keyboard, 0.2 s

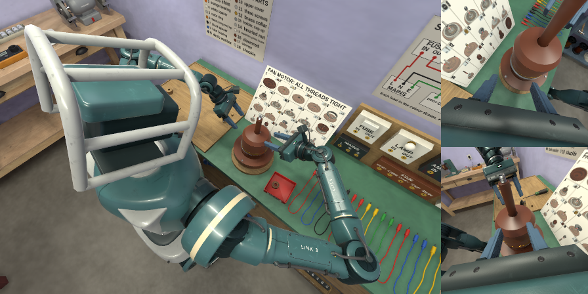R 184 698 454, -63 45 64, 71 -1 71, 50. L 56 734 585, 58 77 -26, -40 0 -92, 70. Base. Camera 928, -3 85 52, 100 3 0

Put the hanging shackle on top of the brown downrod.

R> a6 r10 w4 i6 e2 j6 x9 L> a6 f11 w17 i1 q13 j4 x17
